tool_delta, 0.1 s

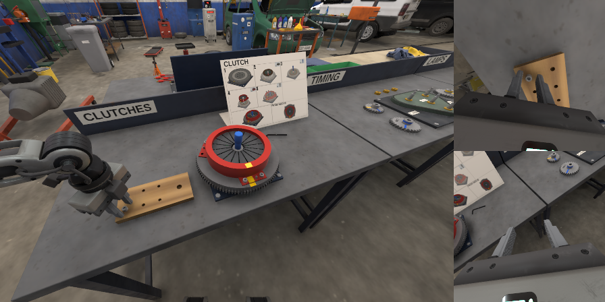R 530 211 221, 7 64 76, 100 0 -9, 60. L -282 406 201, 0 100 0, 18 0 98, 28. Base. Head 0 44. Camera 439, 0 70 72, 100 0 0

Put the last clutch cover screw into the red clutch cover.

R500500500 L500500500500500500472 B500500500 E500500
